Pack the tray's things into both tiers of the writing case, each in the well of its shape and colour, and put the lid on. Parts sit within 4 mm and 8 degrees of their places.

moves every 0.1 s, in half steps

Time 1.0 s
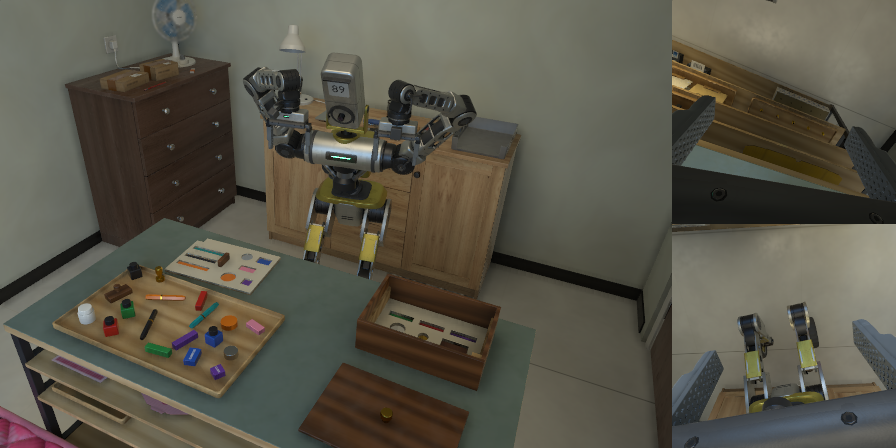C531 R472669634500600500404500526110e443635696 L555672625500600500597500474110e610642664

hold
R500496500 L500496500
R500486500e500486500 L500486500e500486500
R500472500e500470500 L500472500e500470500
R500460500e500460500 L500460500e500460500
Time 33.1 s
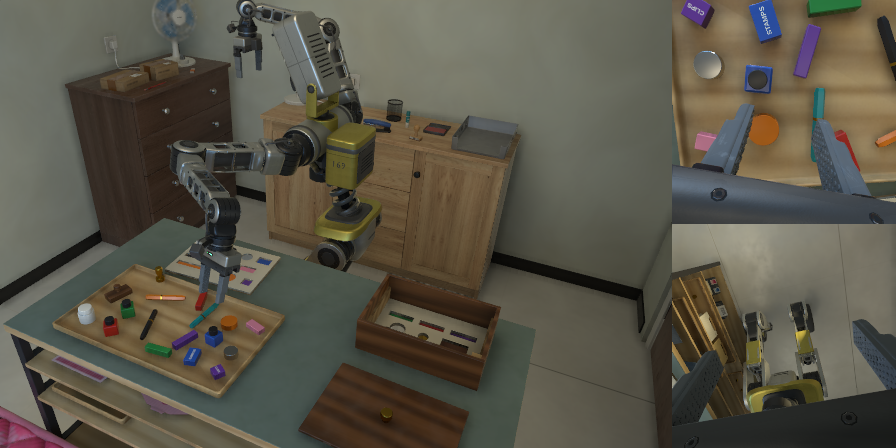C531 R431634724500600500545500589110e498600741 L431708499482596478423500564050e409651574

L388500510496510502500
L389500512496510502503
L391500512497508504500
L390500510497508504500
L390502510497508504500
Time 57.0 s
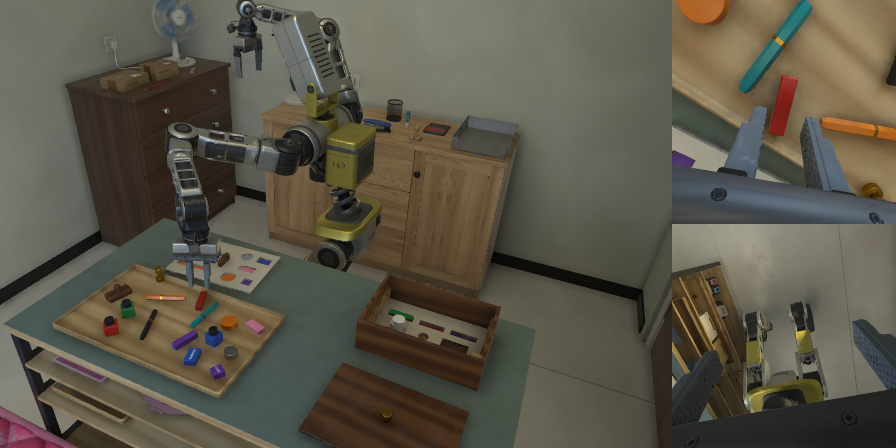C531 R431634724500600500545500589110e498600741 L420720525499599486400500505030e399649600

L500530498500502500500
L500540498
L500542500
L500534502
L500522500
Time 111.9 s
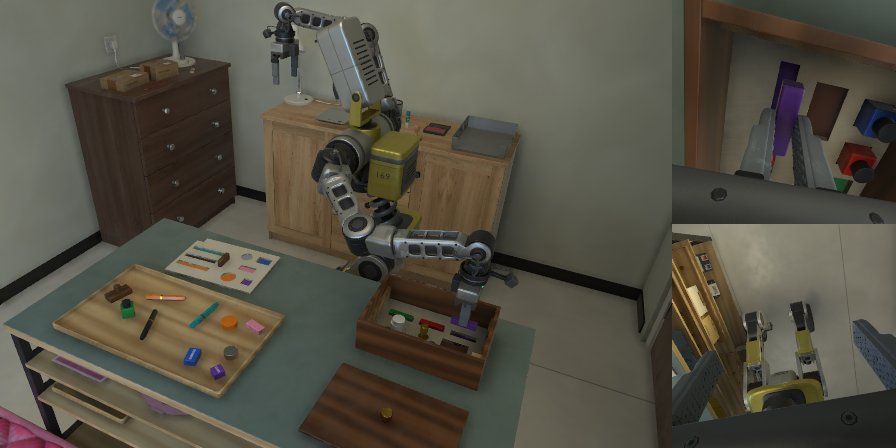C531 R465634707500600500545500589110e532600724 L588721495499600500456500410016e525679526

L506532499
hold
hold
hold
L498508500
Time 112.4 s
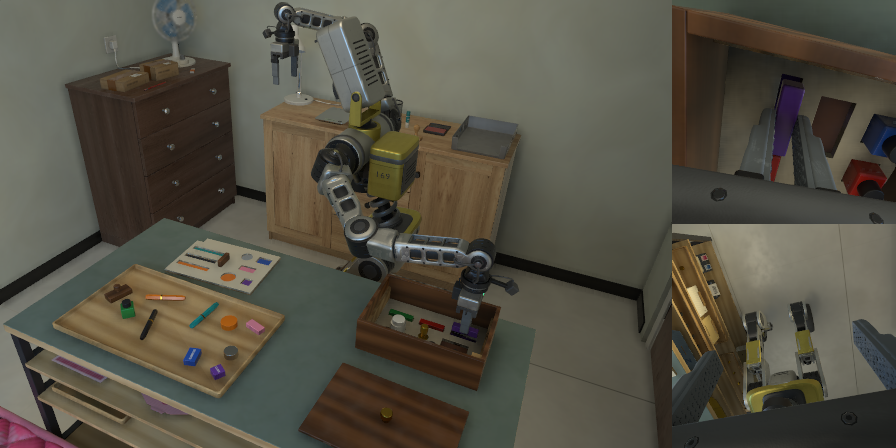C531 R465634707500600500545500589110e532600724 L589725495500600500456500410016e525680526

L498514500500498500500
L498518500
L498518500
L500518500
L500516500
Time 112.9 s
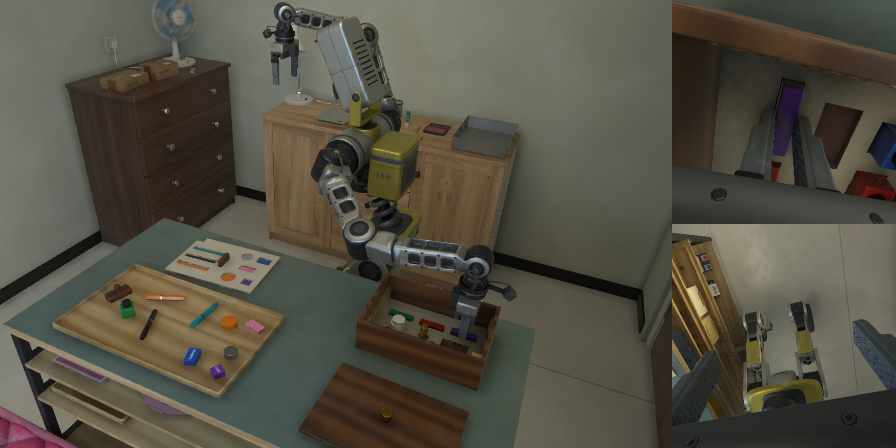C531 R465634707500600500545500589110e532600724 L589729495500600500457500410016e524682526

L500510500
hold
hold
L500502500500500498510
L500502500500500498509
hold
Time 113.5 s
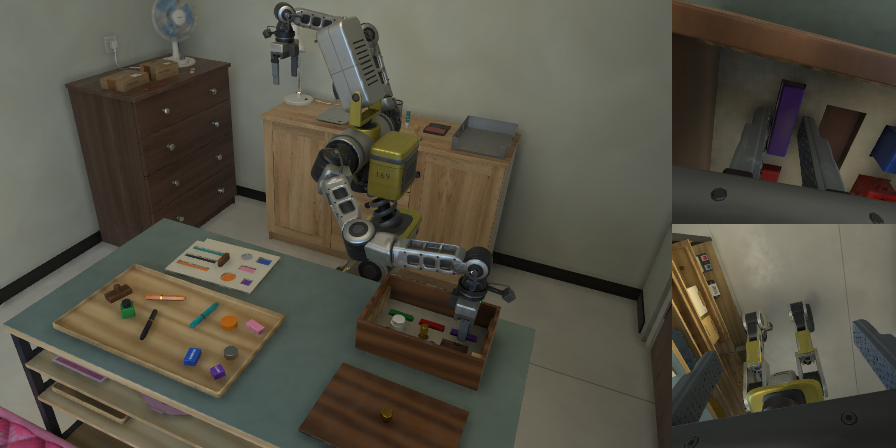C531 R465634707500600500545500589110e532600724 L589731495501600500457500410025e524682526

hold
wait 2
L500486500
L498472500
L490456501
L478444503
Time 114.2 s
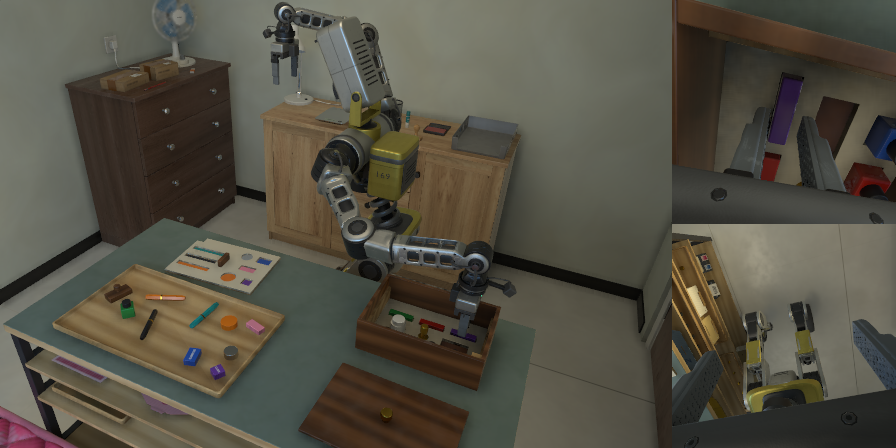C531 R465634707500600500545500589110e532600724 L588726495501600500457500410025e523680526

L451438508
L423442514500502500500
L405454516500506500500e404488488
L397466517500510500500e395486495
L394476520500514498500e384480505
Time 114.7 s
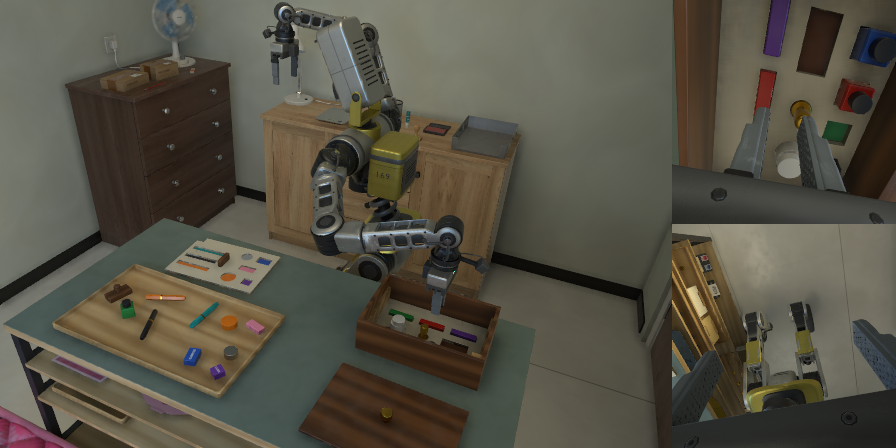C531 R465634707500600500545500589110e532600724 L568712498501600499453499412025e502676523

L392482520500518498504
L391488518500524498500
L393492518500530498504
L392494520500532498500
L392496520498534496500e397426562
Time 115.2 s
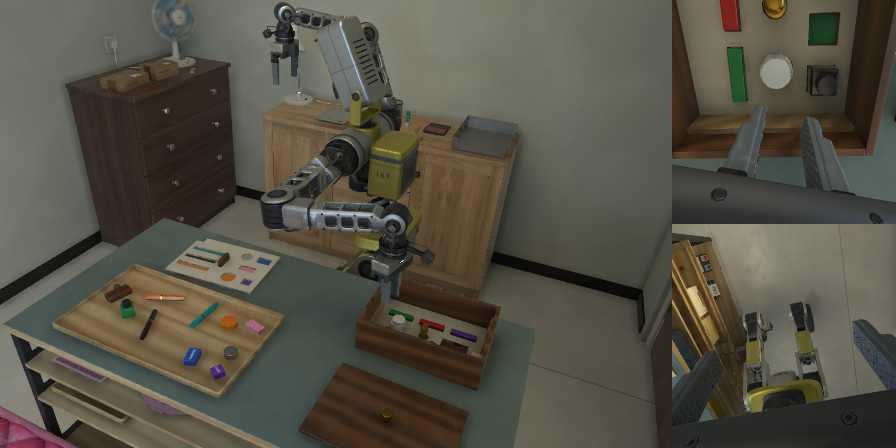C531 R465634707500600500545500589110e532600724 L542709502503600497436500423030e470661530

L391498518498534496500e406430573
L391498518498534496505
L391498518498534498500
L391498518498534498500
L391498516496534499500
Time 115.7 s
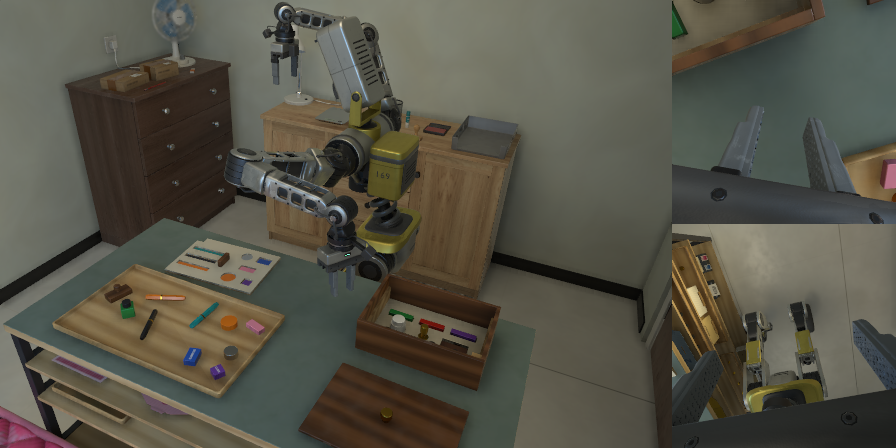C531 R465634707500600500545500589110e532600724 L513708507505600493415500447035e448644552

L391500516496534499504
L391500518496534499500
L391500518496534499500
L391500518496534501500
L391500516496534501504
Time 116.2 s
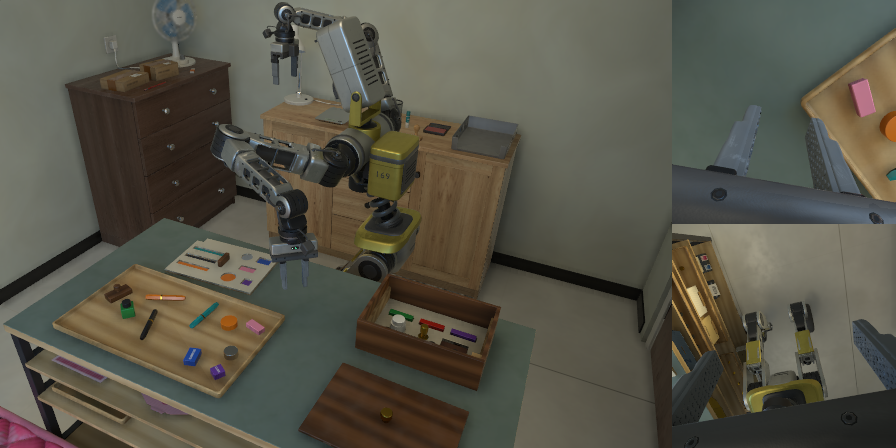C531 R465634707500600500545500589110e532600724 L480708512503599487402500479039e437640576

L389500516496534501500
L389500518496534501500
L391498518496534501500
L391498518496534501503
L389500518496534502500
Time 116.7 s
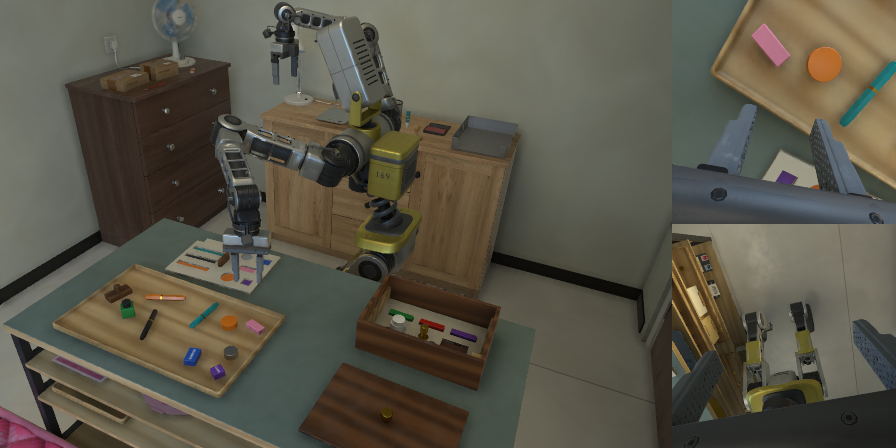C531 R465634707500600500545500589110e532600724 L451708516499598482401501511046e434640595

L389500518494534503500
L389500518494534503500
L389500518496534502500
L391500518496534502500
L391502518496534502500
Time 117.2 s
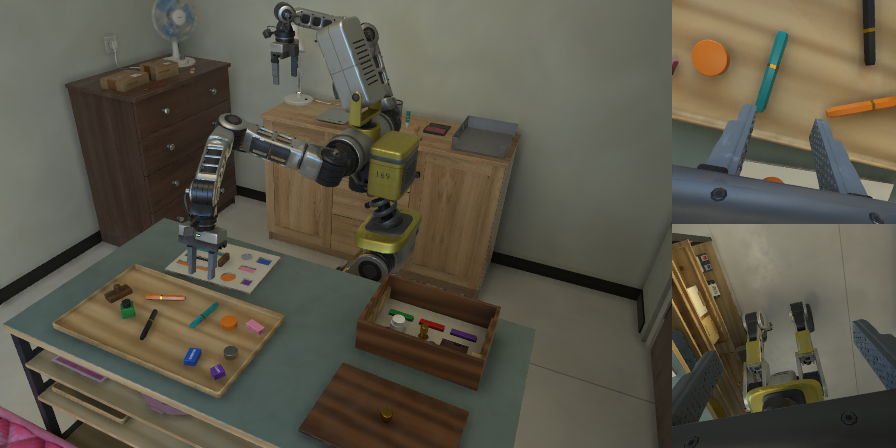C531 R465634707500600500545500589110e532600724 L424708521492598480408500539046e433643603

L390502520496532502500
L390504520496530502500
L391506518499524504500
L391508518499520504500
L391512518498514502500
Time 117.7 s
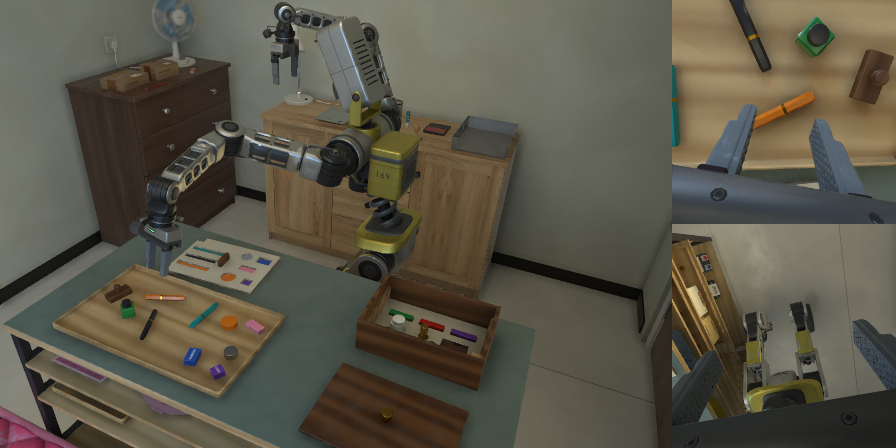C531 R465634707500600500545500589110e532600724 L391709526484597481423500564046e431648601

L394516520498510502500
L399524517
L407532514500502502500
L433538509
L460538505
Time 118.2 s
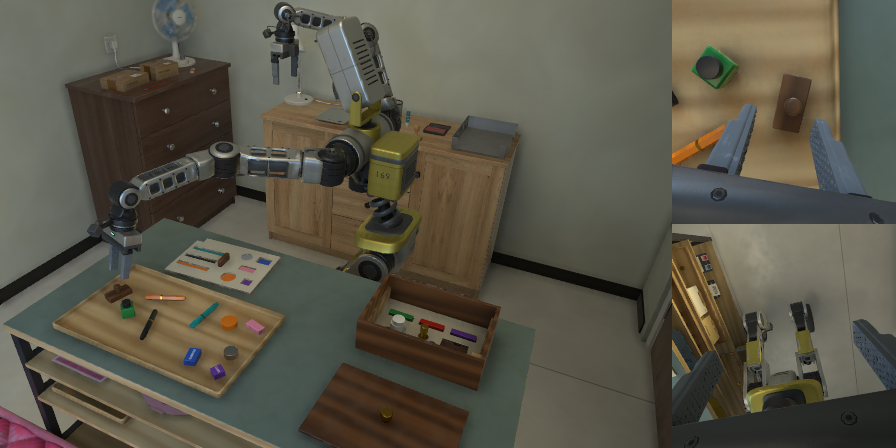C531 R465634707500600500545500589110e532600724 L366717531483597481426500568046e430660588

L482524500
hold
hold
hold
L500516500
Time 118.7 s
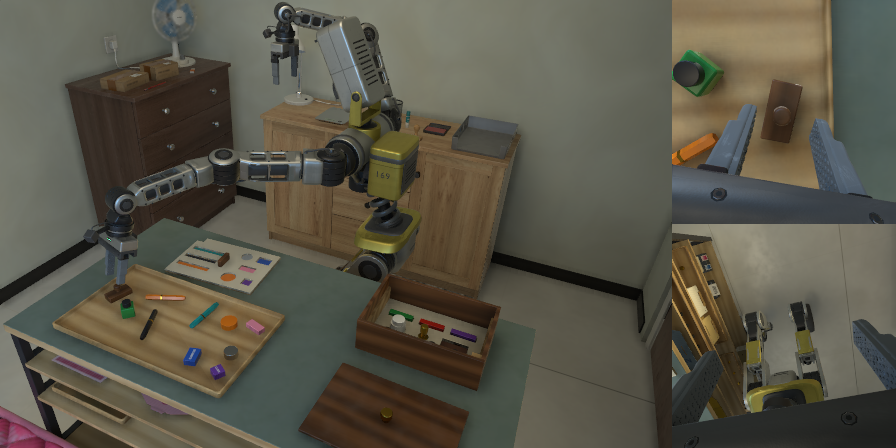C531 R465634707500600500545500589110e532600724 L364720531482597481426500567046e430662586

L502532500
L502542500
L500542500
L500534498
L500524500
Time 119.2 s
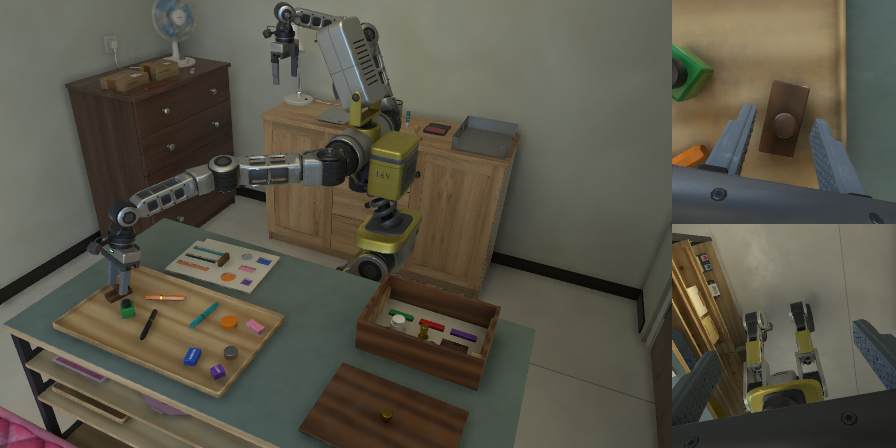C531 R465634707500600500545500589110e532600724 L364729531482597481426500567046e430667585

L500510500
hold
L500500500
L500500500500500500475
hold
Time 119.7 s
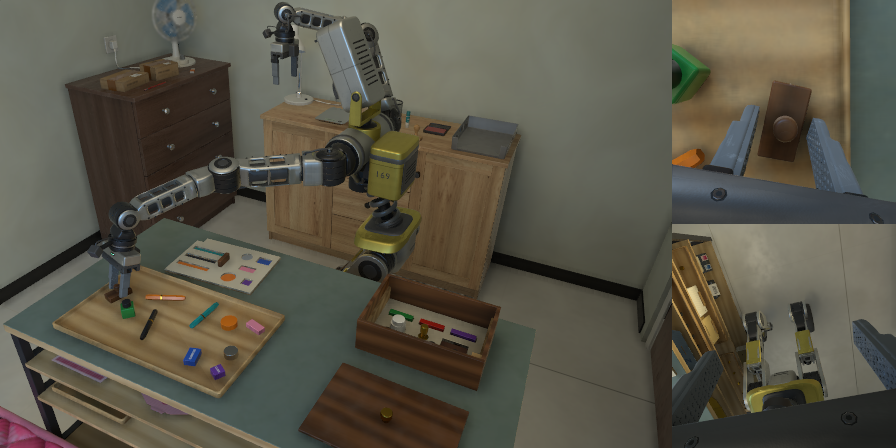C531 R465634707500600500545500589110e532600724 L364731531482597481426500567042e430668585

hold
hold
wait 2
L500486500
L502470500
L508452499
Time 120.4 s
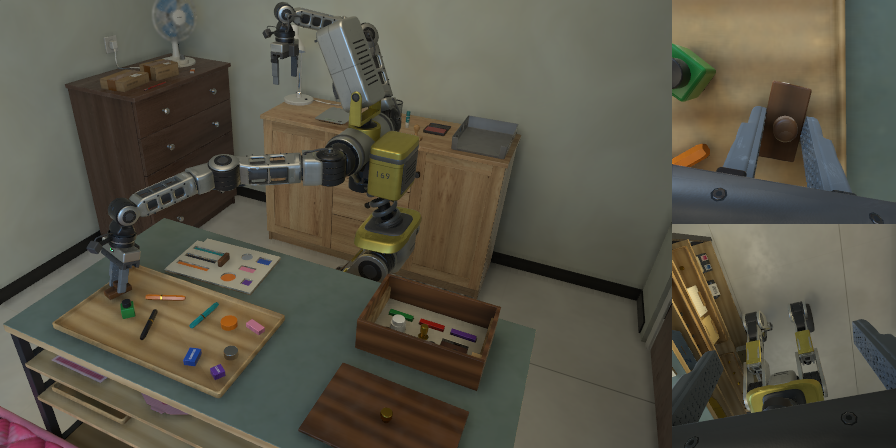C531 R465634707500600500545500589110e532600724 L364728531482597481426500567031e430666586

L518438496
L545432490
L572434483500498500500
L592446480500492500500
L602460477500488498500
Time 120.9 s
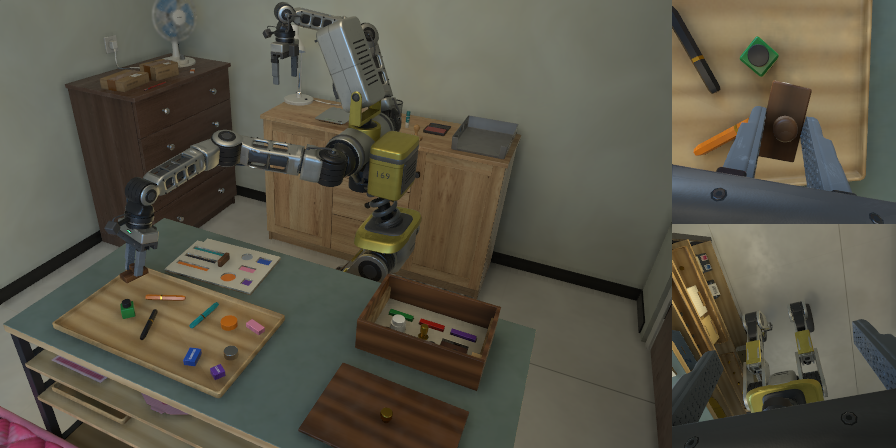C531 R465634707500600500545500589110e532600724 L381710527482596480424499565031e430653596

L608472474500482498500
L610480474500476498500
L610484474500470498500
L608490474500464498500
L608494474500462498500
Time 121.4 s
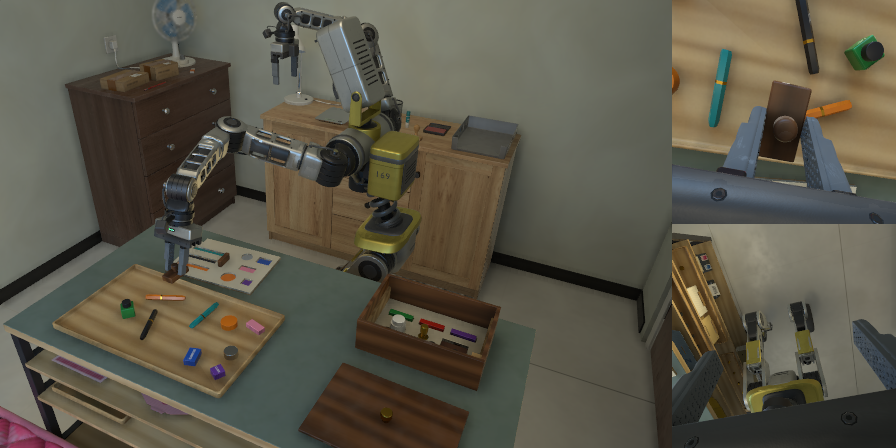C531 R465634707500600500545500589110e532600724 L410706520488596477410499543031e432645603

L608496476500462498500
L608496476500462500500
L606498476500462500500
L606500476500462498500
L606500474500462498500
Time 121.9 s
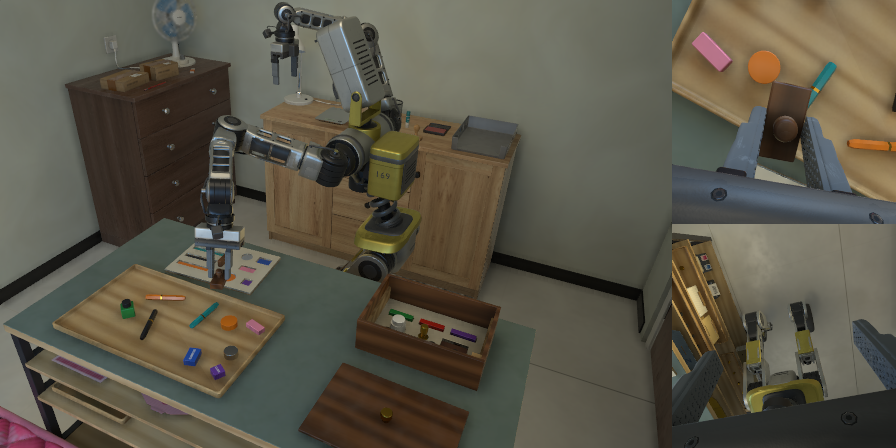C531 R465634707500600500545500589110e532600724 L439705514497597474400500509031e433643601

L606500476500462500500
L606500476500462500500
L606500476500462498500
L606500476500464498500
L606500476500464500500
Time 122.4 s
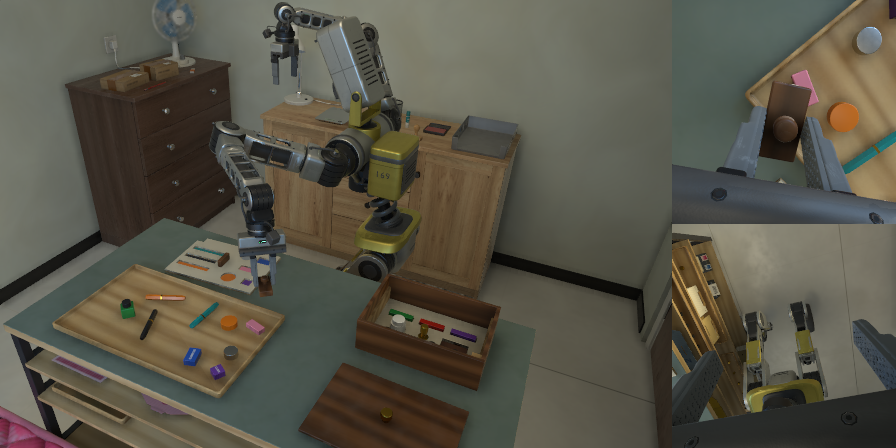C531 R465634707500600500545500589110e532600724 L468705508506597475403500474031e433643589

L606500478500462500500
L606500478500462498500
L606500478500462498500
L606500478500462500500
L604500479500462500500
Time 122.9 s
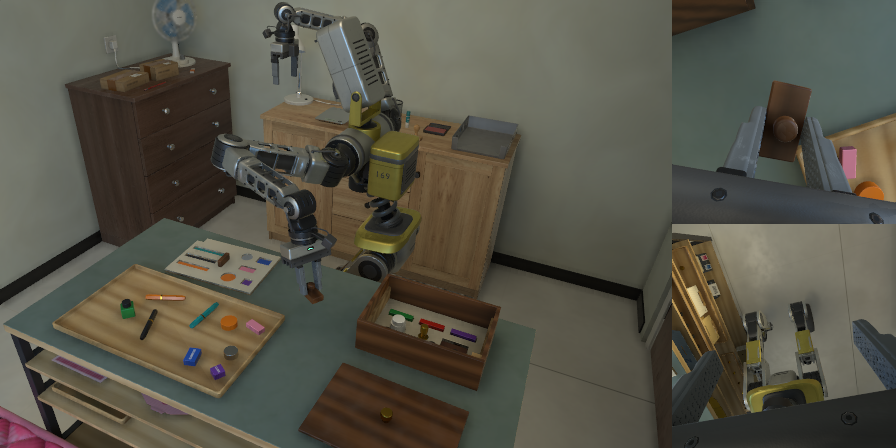C531 R465634707500600500545500589110e532600724 L496705503515597479419500442031e438644569

L604500479500462500500
L606500478500464498500
L606500476500464498500
L606500476500464500500
L608502478500468500500
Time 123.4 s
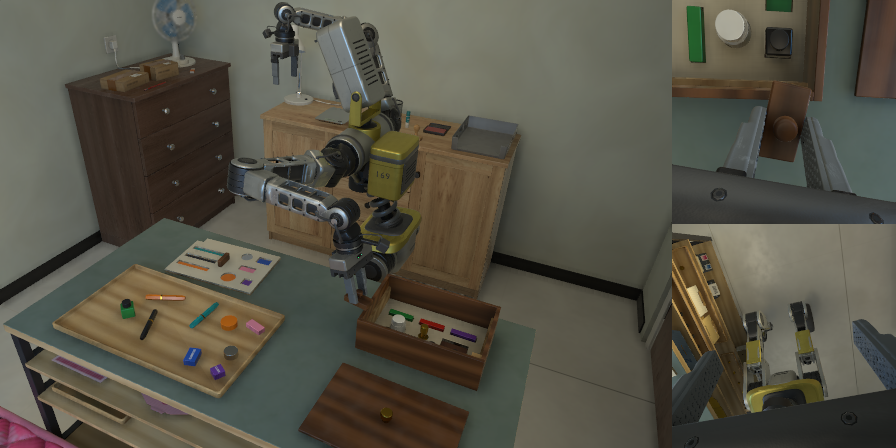C531 R465634707500600500545500589110e532600724 L522705498521597485441500419031e451650546

L610504478498472500500
L610506476498478498500
L608508476500486498500
L608512476500492500500
L608518476
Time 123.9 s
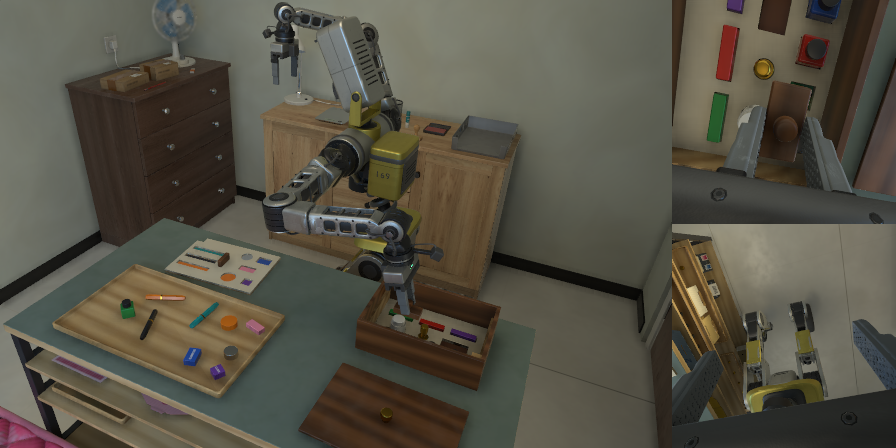C531 R465634707500600500545500589110e532600724 L555708491523597489456500410031e474664528

L608524478
L604532479
L594546480
L580558482
L553558487
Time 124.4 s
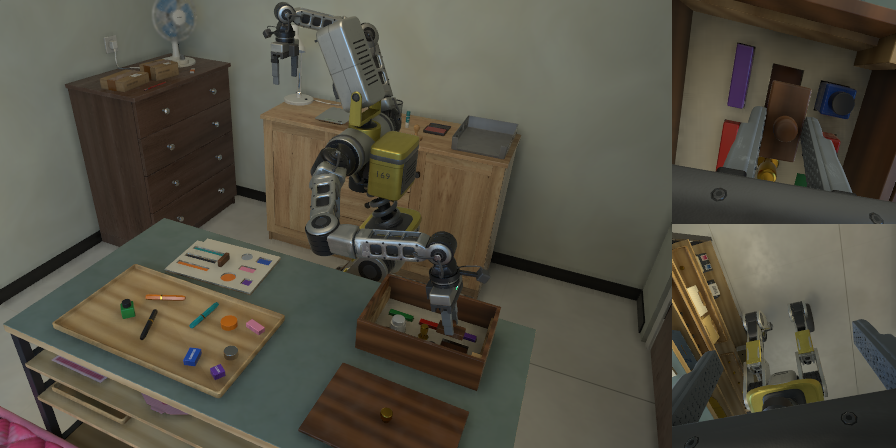C531 R465634707500600500545500589110e532600724 L578718486523597489456500410031e501677523

L525550493
L507530495
hold
hold
hold
L500508500500498500500
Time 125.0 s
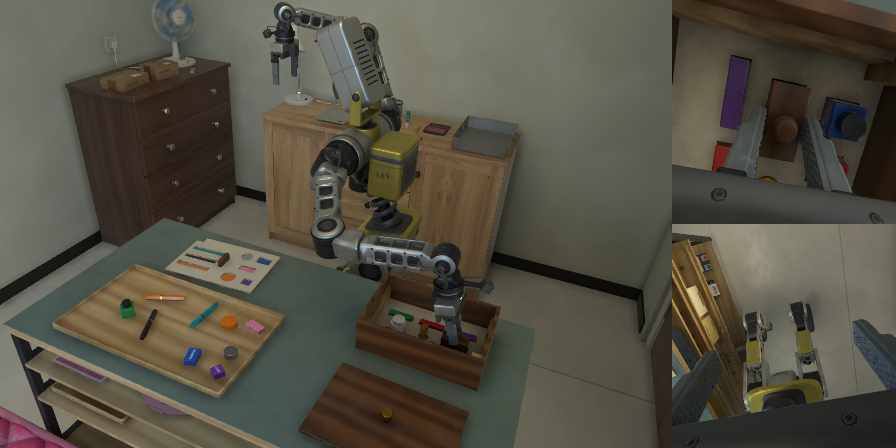C531 R465634707500600500545500589110e532600724 L581725485523597489456500410031e504679523

L500516500
L500520500500498500500
L500518500
L502516500
L502514500
